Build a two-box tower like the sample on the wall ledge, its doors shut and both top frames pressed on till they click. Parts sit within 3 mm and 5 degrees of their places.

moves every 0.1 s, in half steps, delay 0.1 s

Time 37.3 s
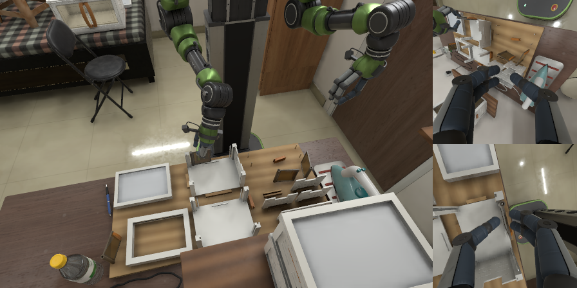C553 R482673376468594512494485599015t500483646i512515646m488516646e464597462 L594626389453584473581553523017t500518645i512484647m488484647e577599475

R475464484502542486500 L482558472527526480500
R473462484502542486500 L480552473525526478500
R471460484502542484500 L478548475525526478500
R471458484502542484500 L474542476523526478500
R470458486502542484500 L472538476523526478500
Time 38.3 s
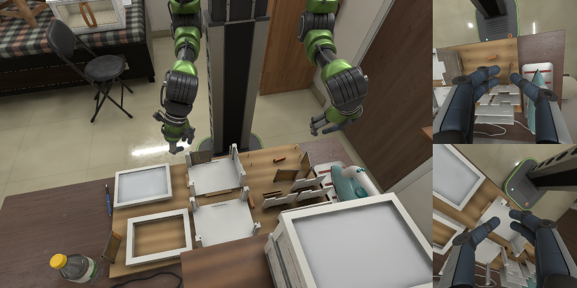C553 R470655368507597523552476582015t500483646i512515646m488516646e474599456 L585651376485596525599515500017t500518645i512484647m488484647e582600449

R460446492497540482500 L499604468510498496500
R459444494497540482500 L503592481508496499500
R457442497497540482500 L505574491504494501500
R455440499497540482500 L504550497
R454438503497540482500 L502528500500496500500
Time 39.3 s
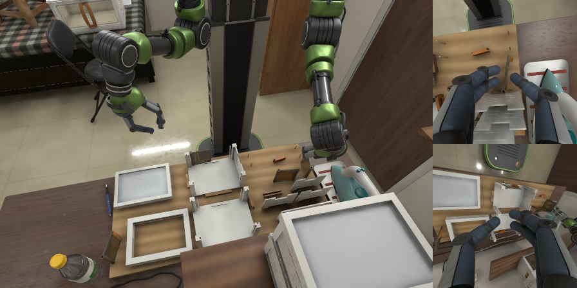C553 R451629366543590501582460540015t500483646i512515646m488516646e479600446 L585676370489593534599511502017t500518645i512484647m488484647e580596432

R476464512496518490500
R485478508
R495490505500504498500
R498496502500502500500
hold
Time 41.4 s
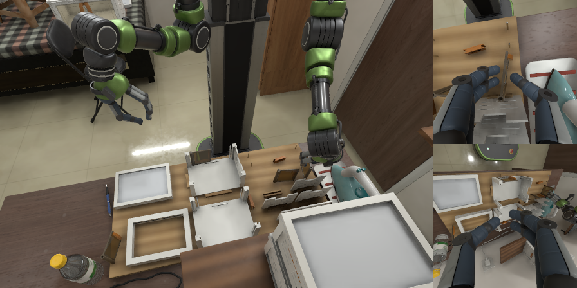C553 R446622367549587492584455530015t500483646i512515646m488516646e478600442 L585685369489593534599512502017t500518645i512484647m488484647e580595428

Lt500495500i500505500m500505500
Lt500495500i500505500m500505500
Lt500495500i500505500m500505500
Lt500495500i500505500m500505500
Lt500495500i500505500m500505500
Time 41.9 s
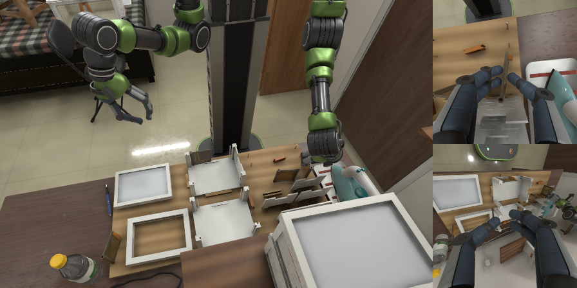C553 R446622367549587492584455530015t500483646i512515646m488516646e478600442 L585685370489593534599511502007t500512646i512489647m488489647e580595429

Lt500495500i500505500m500505500
Lt500493497i500505498m500505498
Lt500481489i500515492m500515492
Lt500470479i500525485m500525485
Lt500469477i500527484m500527484
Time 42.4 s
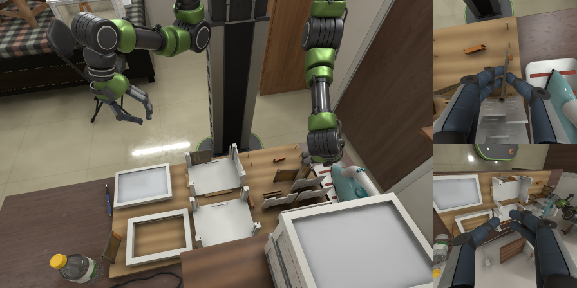C553 R446622367549587492584455530015t500483646i512515646m488516646e478600442 L585685370489593534599511502000t500507645i512493647m488493647e580595429

Lt500469478i500527484m500527484
Lt500470479
hold
hold
L502470498
L501440496
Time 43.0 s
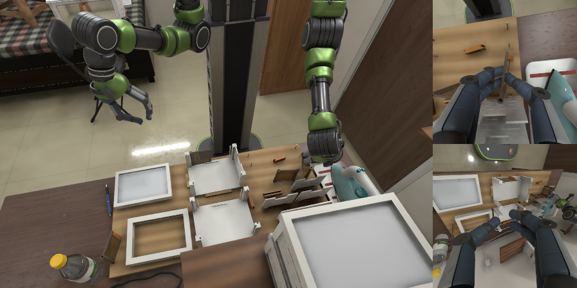C553 R446622367549587492584455530015t500483646i512515646m488516646e478600442 L585685370489593534599511502000t500505644i512493646m488493646e580595429

L503406491498502498500
L501388494
L493378497494500501500
L482380499490496504500
L459410496485486508500
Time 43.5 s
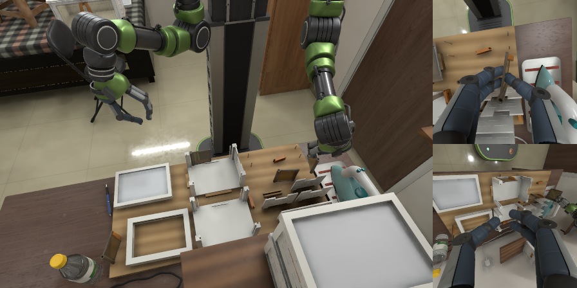C553 R446622367549587492584455530015t500483646i512515646m488516646e478600442 L585666368489594532599511501000t500505644i512493646m488493646e580597434

L437444487479478511500
L422480482476472514500
L417500476474470516500
L417510476476468516500
L420512478478466517500
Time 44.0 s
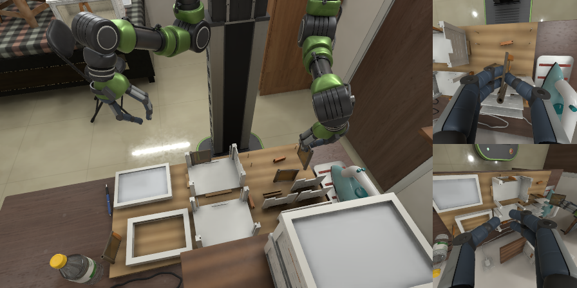C553 R446622367549587492584455530015t500483646i512515646m488516646e478600442 L571654364478597514597520514000t500505644i512493646m488493646e579598439

L420510480480464517500
L423506484483462519500
L425504487487462518500
L425502489489462518500
L428500493491462518500
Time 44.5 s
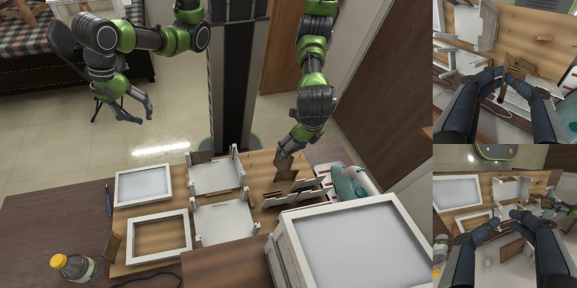C553 R446622367549587492584455530015t500483646i512515646m488516646e478600442 L553656359465593492587535536000t500505644i512493646m488493646e578598441

L429498497493460517500
L433498500495460519500
L436496504497460519500
L438496507498460516500t500471480i500528483m500528483
L441496511502460516500
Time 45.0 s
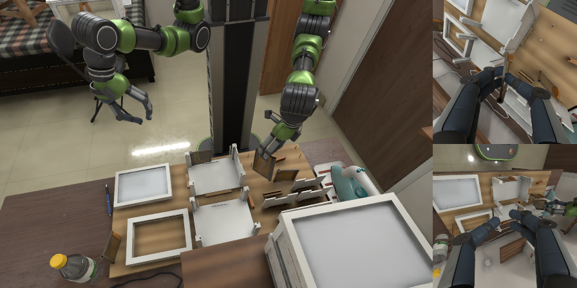C553 R446622367549587492584455530015t500483646i512515646m488516646e478600442 L537656357458588476567548557000t500505644i512493646m488493646e576598442

L444498515504460516500
L448498518508458515500
L449498522510460515500
L451498524512460514500
L454498527514460512500
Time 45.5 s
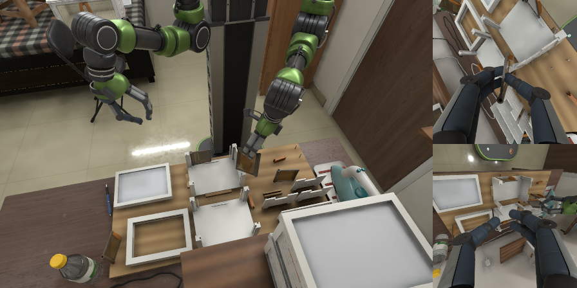C553 R446622367549587492584455530015t500483646i512515646m488516646e478600442 L524656359458584466540551576000t500506644i512493646m488493646e575599444

L456498531516460512500
L457498537518462509500
L459500539520464509500
L462500542522464509500
L465502546523464507500
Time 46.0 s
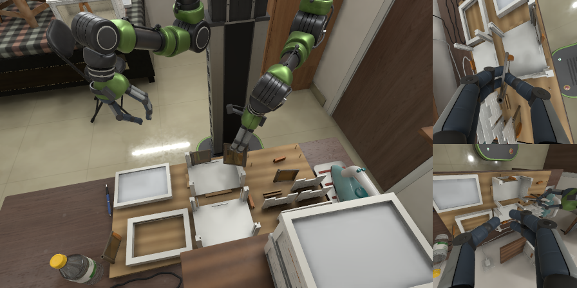C553 R446622367549587492584455530015t500483646i512515646m488516646e478600442 L514656366463585464511542590000t500506644i512493646m488493646e575599446

L467500550525464504500
L467500552525466504500
L471500549525470504500
L477500546523476503500
L485500535518482501500
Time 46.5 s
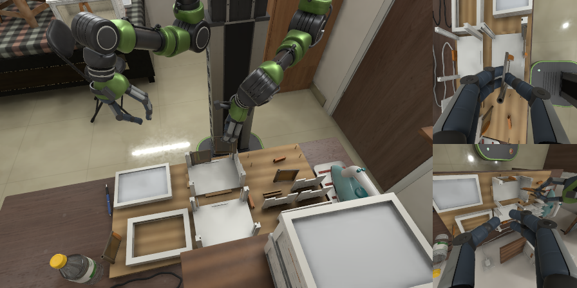C553 R446622367549587492584455530015t500483646i512515646m488516646e478600442 L506656376468590471484525595000t500506644i512493646m488493646e574599448

L490500526512488500500
L495500517508492501500
L496498513
L499498506502498502500
Lt500472481
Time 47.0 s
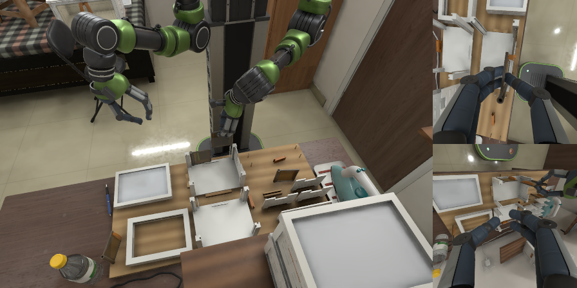C553 R446622367549587492584455530015t500483646i512515646m488516646e478600442 L504657382470593477475516595000t500505644i512493646m488493646e574599449

hold
hold
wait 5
L501508504
L501516506
L501520506
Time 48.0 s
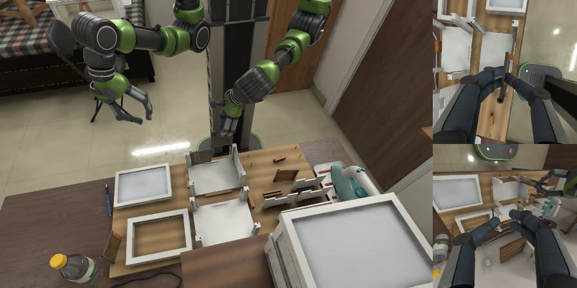C553 R446622367549587492584455530015t500483646i512515646m488516646e478600442 L503657382470593477474515595000t500506644i512493646m488493646e574599449

L501518504
L501514504
L500512502
L502508502
hold
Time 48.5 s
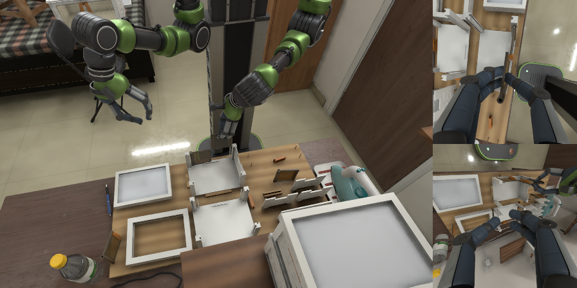C553 R446622367549587492584455530015t500483646i512515646m488516646e478600442 L503661383470593477474515595000t500506644i512493646m488493646e574599449

hold
hold
L500522502
L500546502
L500568502t500472482i500529482m500529482
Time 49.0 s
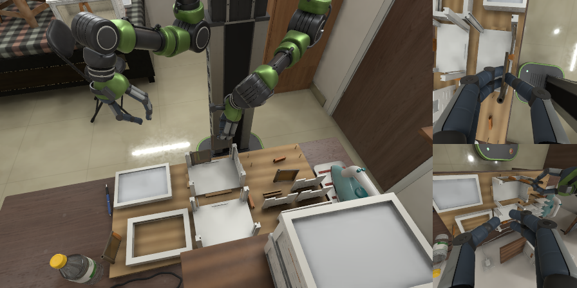C553 R446622367549587492584455530015t500483646i512515646m488516646e478600442 L503662382470593477474515595000t500506644i512493646m488493646e574599449

L502576502
L503572504
L503562504
L503544504
L502528502
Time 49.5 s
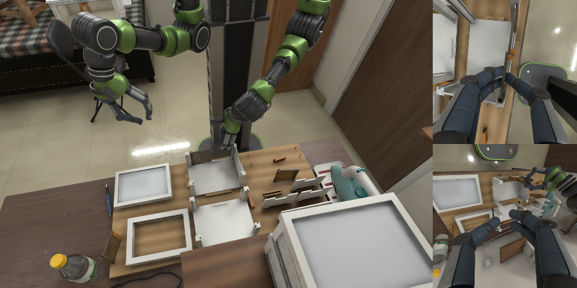C553 R446622367549587492584455530015t500483646i512515646m488516646e478600442 L503678382470593477474515595000t500506644i512494646m488494646e572599446

L502514502
Lt500478487i500522487m500522487
Lt500492496i500508496m500508496
Lt500501500i500499500m500499500
Lt500502500i500498500m500498500
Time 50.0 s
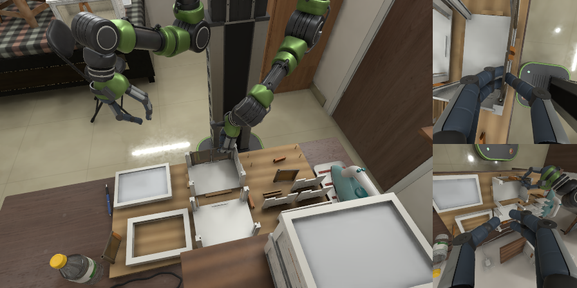C553 R446622367549587492584455530015t500483646i512515646m488516646e478600442 L503682382470593477474515595000t500507644i512494646m488494646e571598445

Lt500503500i500497500m500497500
Lt500503500i500496500m500496500
Lt500506500i500495500m500495500
Lt500505501
hold
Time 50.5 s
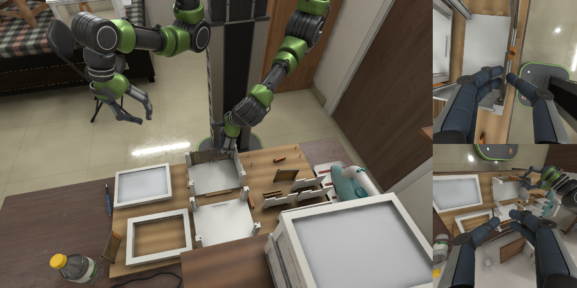C553 R446622367549587492584455530015t500483646i512515646m488516646e478600442 L503682382470593477474515595006t500511644i512488646m488489646e571598445

hold
hold
hold
L500476502t500502500i500498500m500498500
L502452502t500505500i500496500m500495500
L512430498500498500500t500505500i500495500
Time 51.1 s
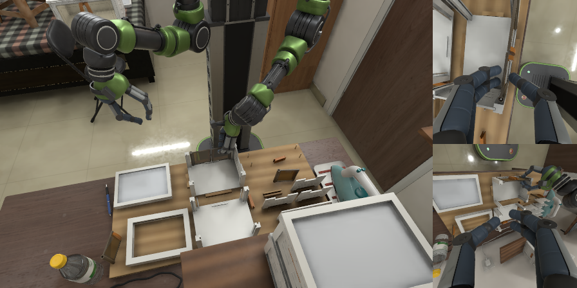C553 R446622367549587492584455530015t500483646i512515646m488516646e478600442 L503680382470593477474515595013t500516645i512485646m488485646e572598445

L528426496501498496500
L557452487500496490500
L586488483502494486500
L606520482503490481500
L611534483503490481500
